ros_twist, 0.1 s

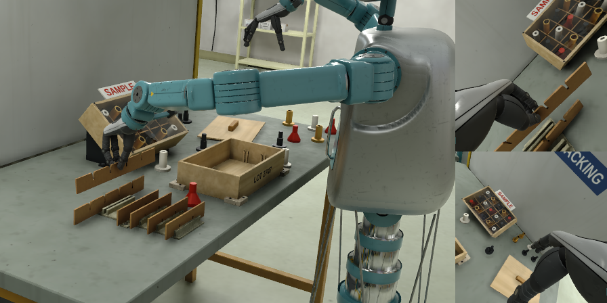R 452 -350 348, 0 0 -100, 100 0 0, 96, tips 15 -12 123, 21 106 124, 4 106 125. L 647 259 95, 1 0 -100, -96 27 -1, 0, tips 16 -40 124, 25 -53 126, 7 -53 125. Base. Camera -40 1622 628, 27 -91 -30, -95 -31 8

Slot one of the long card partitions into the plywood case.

right_twist: {linear: {x: 0.000, y: 0.000, z: 0.000}, angular: {x: 0.00, y: 0.00, z: 0.00}}
right_gripper: {position: 0.096}
right_thumb: {thumb_x: 0.000, thumb_y: 0.000, thumb_z: 0.000}
right_index: {index_x: 0.000, index_y: 0.000, index_z: 0.000}
right_middle: {middle_x: 0.000, middle_y: 0.000, middle_z: 0.000}
left_twist: {linear: {x: -0.120, y: -0.193, z: 0.053}, angular: {x: 0.02, y: -0.01, z: 0.12}}
left_gripper: {position: 0.000}
left_thumb: {thumb_x: 0.000, thumb_y: 0.000, thumb_z: 0.000}
left_index: {index_x: 0.000, index_y: 0.000, index_z: 0.000}
left_middle: {middle_x: 0.000, middle_y: 0.000, middle_z: 0.000}
cmd_vel: {linear: {x: 0.000, y: 0.000}, angular: {z: 0.00}}
